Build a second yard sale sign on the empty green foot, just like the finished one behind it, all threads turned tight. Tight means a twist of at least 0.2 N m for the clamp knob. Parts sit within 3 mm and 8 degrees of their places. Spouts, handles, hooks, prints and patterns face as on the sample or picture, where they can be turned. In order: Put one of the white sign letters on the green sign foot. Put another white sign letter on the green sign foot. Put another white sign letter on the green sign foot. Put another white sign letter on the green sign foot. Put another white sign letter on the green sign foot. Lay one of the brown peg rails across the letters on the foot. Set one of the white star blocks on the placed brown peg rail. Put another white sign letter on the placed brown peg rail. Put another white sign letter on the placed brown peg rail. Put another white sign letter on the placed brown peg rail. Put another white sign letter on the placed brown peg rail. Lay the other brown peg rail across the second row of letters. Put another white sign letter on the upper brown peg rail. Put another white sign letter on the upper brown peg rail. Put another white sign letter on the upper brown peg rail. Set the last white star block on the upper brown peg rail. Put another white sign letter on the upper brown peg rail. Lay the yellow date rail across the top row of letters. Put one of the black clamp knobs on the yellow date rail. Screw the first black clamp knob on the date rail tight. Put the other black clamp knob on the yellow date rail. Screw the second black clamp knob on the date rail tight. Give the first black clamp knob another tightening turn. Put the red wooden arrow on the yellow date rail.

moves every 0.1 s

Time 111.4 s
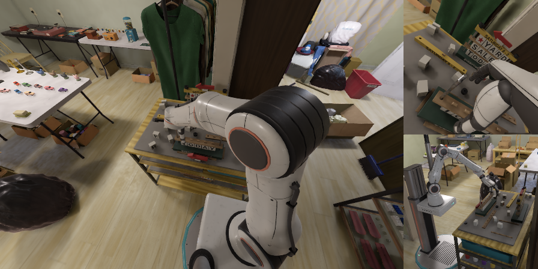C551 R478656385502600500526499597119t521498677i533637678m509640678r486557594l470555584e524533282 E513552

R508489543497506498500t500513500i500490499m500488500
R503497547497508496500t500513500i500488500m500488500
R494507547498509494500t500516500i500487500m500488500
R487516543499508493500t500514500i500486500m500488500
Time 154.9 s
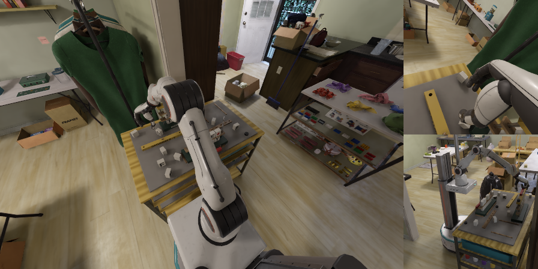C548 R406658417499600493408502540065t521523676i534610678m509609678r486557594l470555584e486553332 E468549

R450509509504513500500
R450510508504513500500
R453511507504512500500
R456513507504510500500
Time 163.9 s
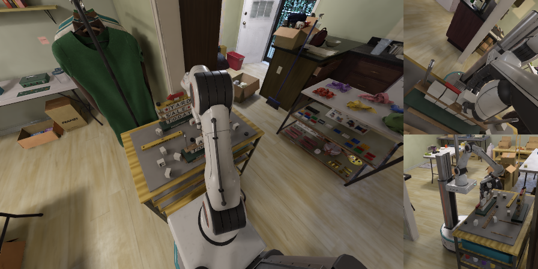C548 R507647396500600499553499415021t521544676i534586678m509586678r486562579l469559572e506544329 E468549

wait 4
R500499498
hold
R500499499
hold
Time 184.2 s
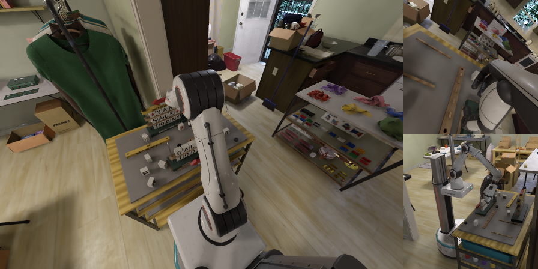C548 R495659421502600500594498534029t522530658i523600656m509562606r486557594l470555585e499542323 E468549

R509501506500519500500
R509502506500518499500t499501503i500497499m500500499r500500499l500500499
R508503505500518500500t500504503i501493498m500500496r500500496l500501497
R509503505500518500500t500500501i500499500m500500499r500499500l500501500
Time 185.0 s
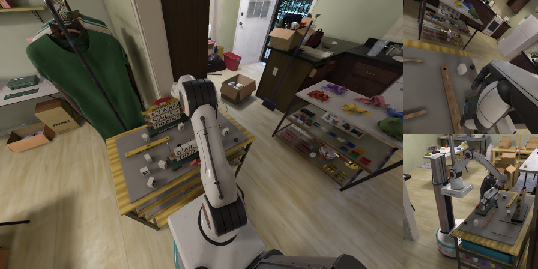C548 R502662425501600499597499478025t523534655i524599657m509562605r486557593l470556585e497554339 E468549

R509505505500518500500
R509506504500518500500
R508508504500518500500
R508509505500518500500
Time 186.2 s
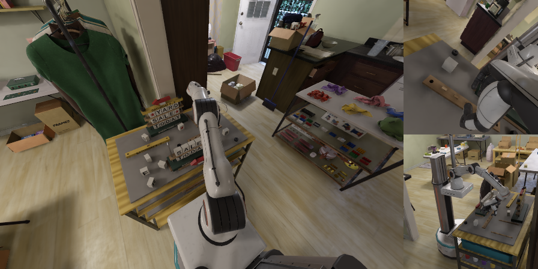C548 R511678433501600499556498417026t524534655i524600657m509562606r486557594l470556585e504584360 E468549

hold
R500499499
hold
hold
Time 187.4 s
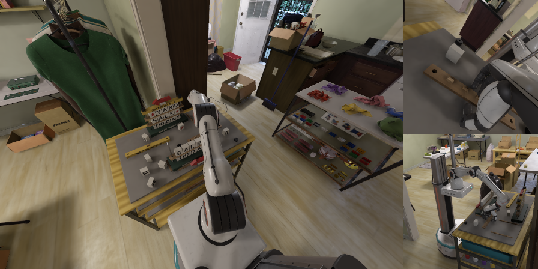C548 R510693432501600499555499416026t523534655i524600656m509562606r486557594l470556585e503592363 E468549

hold
Rt501505500i500497500
Rt501511500i501491500
Rt501513500i501488500
Ri501489501
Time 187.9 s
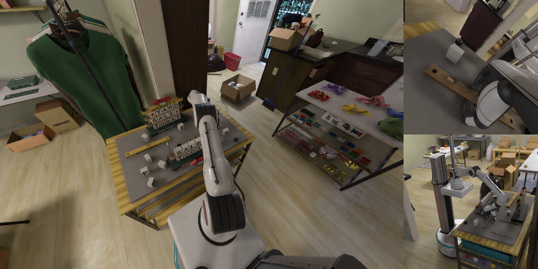C548 R510693432501600500555499416014t524542655i524593656m509562606r486557594l470556585e503591363 E468549

Rt500500499i500498499m500500499r500500499l500500499
Rt501507495i502491495m500500496r500500496l500500496
R500500499t501515491i503484490m500499495
Rt502517492i503484492m500500495r500500496l501501496
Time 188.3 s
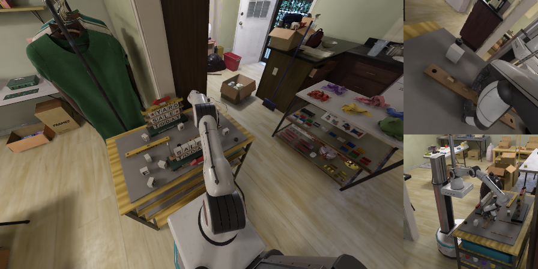C548 R510693432501600499555499416012t525543654i525591655m509561602r486557590l470556582e503591363 E468549

R500499499t502519493i503482493m500500495r500500496l501501496
Rm500500495r500500496
R500500499m500500496r500501496l500501497
Rt502519492i503481492m500500496r500501496l500501497
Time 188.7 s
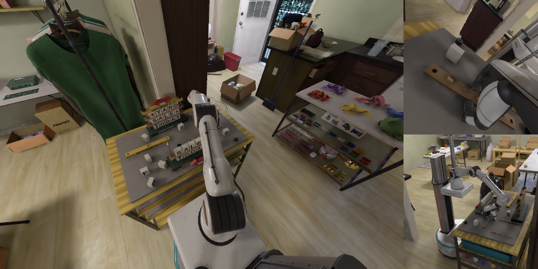C548 R510693432501600500555499416012t525543654i525591656m509561596r486557586l470557578e503591363 E468549

Rm500500496r500501496l500501497
R501501499m500500496r499501496l500501497
Rm500501496l500501497
hold
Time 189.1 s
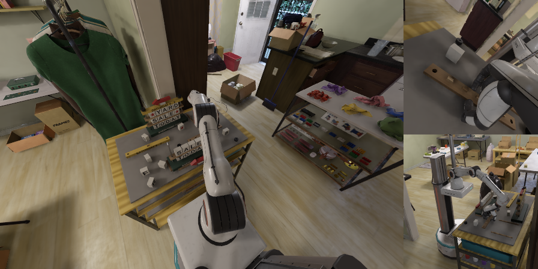C548 R510693432501600500555499416012t525543654i525591656m509562591r486558581l469559574e503591363 E468549

Rm500502498r500502498
hold
hold
R500491499
R500480499
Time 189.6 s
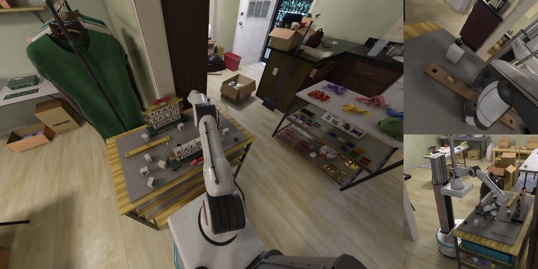C548 R511693432501600500555499416013t525543654i525591656m509564589r486560580l469559573e504591363 E468549

R498466498
R496455497
R494450495499500500500
R492449493498500499500
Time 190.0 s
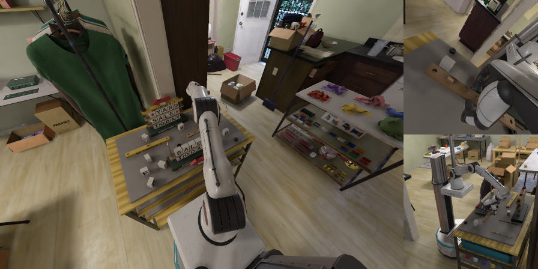C548 R509677431500600500555500416013t525543654i525591656m509564589r486560580l469559572e503581359 E468549

R490450491
R488449489
R488450484
R487453480498500499500
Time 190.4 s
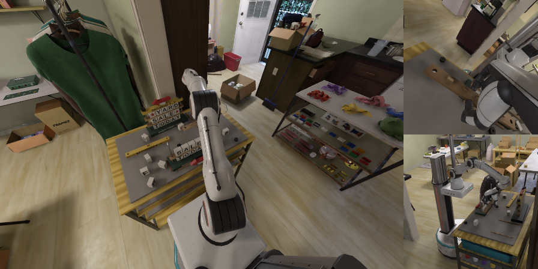C548 R505655427501600499555499416013t525543654i525591656m509564589r486560580l469559572e502570353 E468549

R485456475
R484461470
R483465463499501500500
R483472457
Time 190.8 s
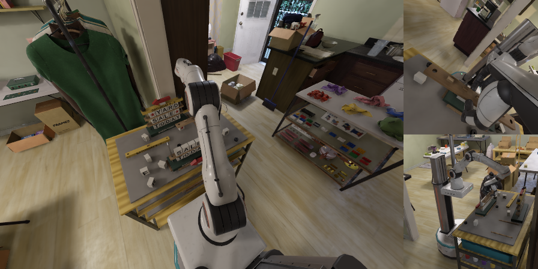C548 R497636414501600499555498416013t525543654i525591656m509564589r486560580l469559572e501556341 E468549

R484481454499501501500
R484488451
R485493451499502501500
R487498455
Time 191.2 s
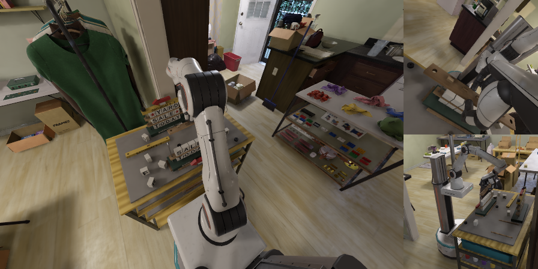C548 R490630394500600500554500416013t525543654i525591656m509564589r486560580l469559572e501542325 E468549

R491505466499501500500
R495509480
R498507491
hold
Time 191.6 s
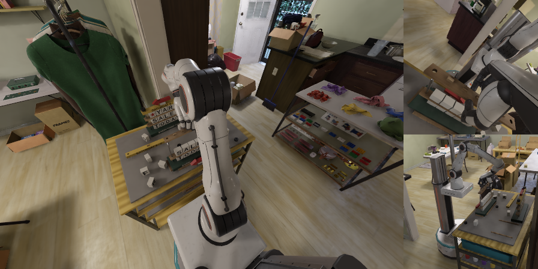C548 R488633384500600500553500415013t525543654i525591656m509564589r486560580l469559572e502539319 E468549

hold
hold
R500502498
R499505497499501501500
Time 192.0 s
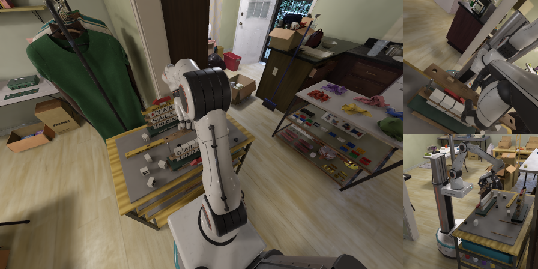C548 R488633384500600499553499415013t525543654i525591656m509564589r486560580l469559572e502539319 E468549

R499506497
R500505498
R500503498500500500500
hold
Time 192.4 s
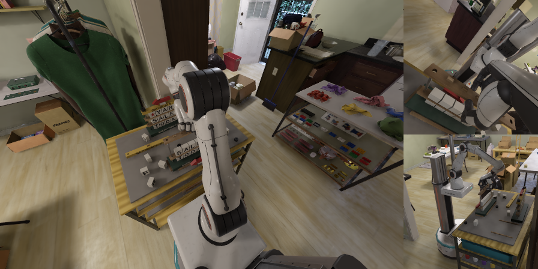C548 R487636383500600498552498415013t525543654i525591656m509564589r486560580l469559572e501539320 E468549

hold
hold
R501500500
R501502500
R501505499
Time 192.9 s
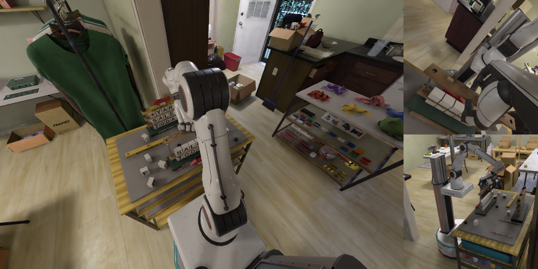C548 R487636384500600498552498415013t525543654i525591656m509564589r486560580l469559572e501540320 E468549

R501506499
R501506499
R501506499
R501504499
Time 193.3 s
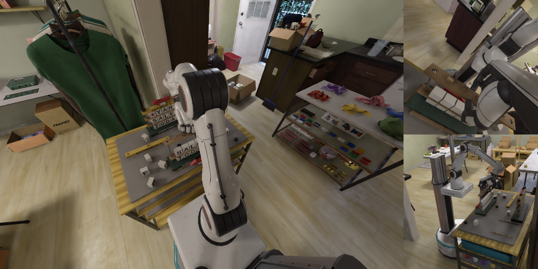C548 R487640384500600498552498415013t525543654i525591656m509564589r486560580l469559572e501540321 E468549

hold
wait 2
R501501499
R500502499
R500502499
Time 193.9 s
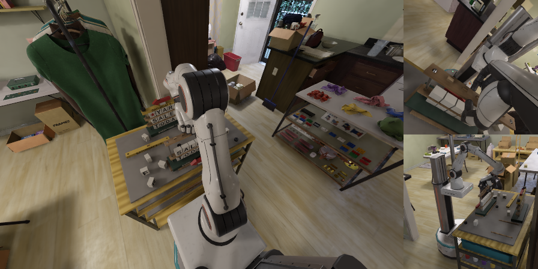C548 R487641384500600498552498415013t525543654i525591656m509564589r486560580l469559572e501540322 E468549

R500502499501500500500
R501503499
R501503499
R501502499
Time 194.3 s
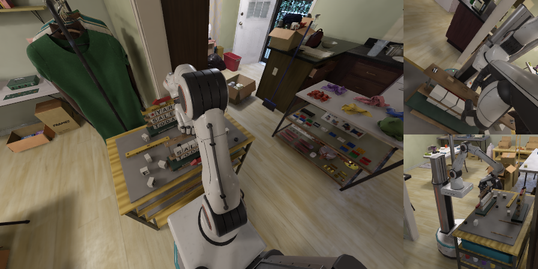C548 R487642384500600499552499415013t525543654i525591656m509564589r486560580l469559572e501540322 E468549

hold
hold
R500503499
R500508499
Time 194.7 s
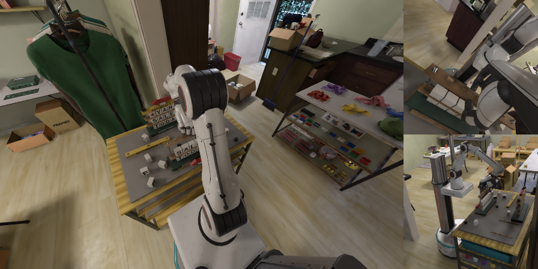C548 R487644384500600499552499415013t525543654i525591656m509564589r486560580l469559572e501541322 E468549

R501514499
R501517499
R501520499
R501522499
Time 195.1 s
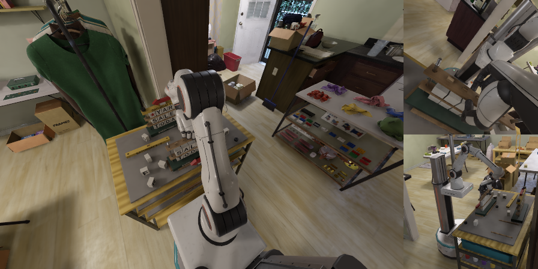C548 R487652384500600498552499415013t525543654i525591656m509564589r486560580l469559572e499542325 E468549

R500520499
R500517499
R501513498
R501509498
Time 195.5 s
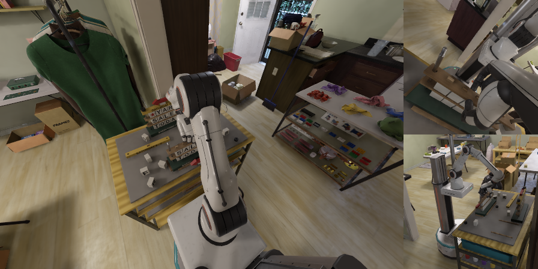C548 R487660383500600498552499415013t525543654i525591656m509564589r486560580l469559572e498545328 E468549

R501504499
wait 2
Rt501510497i502490496
R500498499t500501500i500499500
Rt500499500i500501500
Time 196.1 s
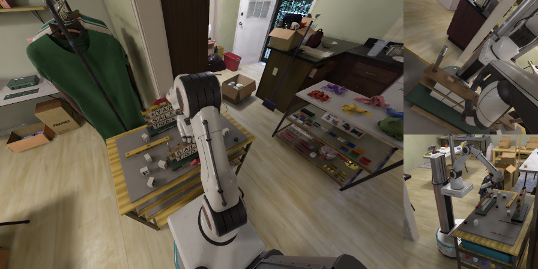C548 R487660383500600499552499415013t525543655i525591656m509564589r486560580l469559572e498545328 E468549

R501498499t500498500i500502500
R501498499t500498499i500502499
Rt500497500i500502500
Rt499494500i499506500m500499506r500500504l500499502
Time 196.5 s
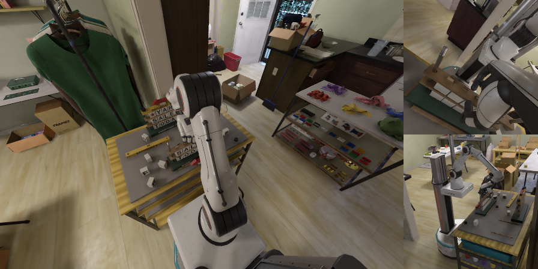C548 R487660383500600499552499415018t525539654i524594656m509564589r486560580l469559573e498545328 E468549

Ri499505500m500498510r500498505l501497508
Rm500497511r500497511l500499506
R500498499m500500509r500498508l500499503
R500490499500499500500m500501506r500499506l500500502
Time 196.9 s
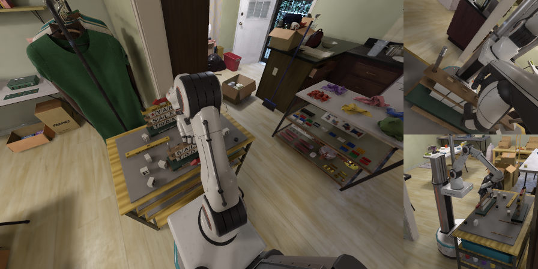C548 R487659383500600498552499415024t524534655i524599656m509561602r486557590l469557579e498545327 E468549

R498481499500497500500m500501504r500500503l501500503
R494477497500491500500r500500503l501500502
R488478496500486501500l500500502
R485484498499483501500m500500501l500500502
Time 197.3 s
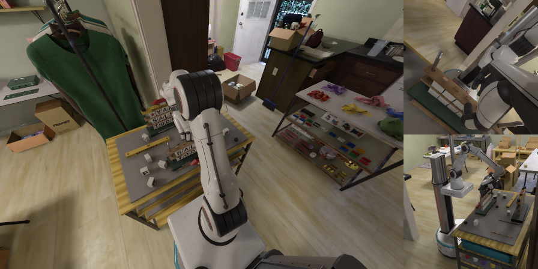C548 R483650383499600498565500424025t524534655i524599656m509562605r486557593l469557582e498542323 E468549

R483491501499482500500
R481497504499483500500l501499502
R480499507499482501500
R480501510499482501500
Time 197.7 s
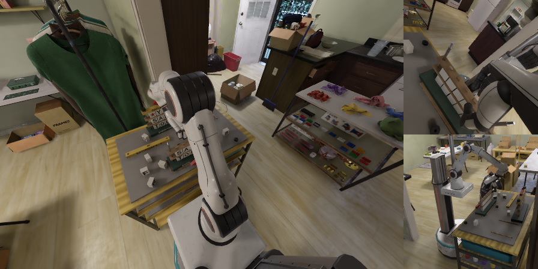C548 R475649385499600496583499445025t524534655i524599656m509562606r486557594l470556584e493542321 E468549

R479503511499482501500l500499501
R478505511499482501500
R479506511499482501500
R480508510499483501500
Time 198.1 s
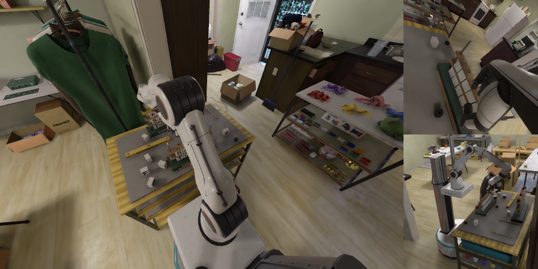C548 R465651390500600493595498470025t524534655i524599656m509562606r486557594l469555585e487546323 E468549

R481509509500483501500
R481510508500482501500
R481510509499482501500
R481511509499482501500
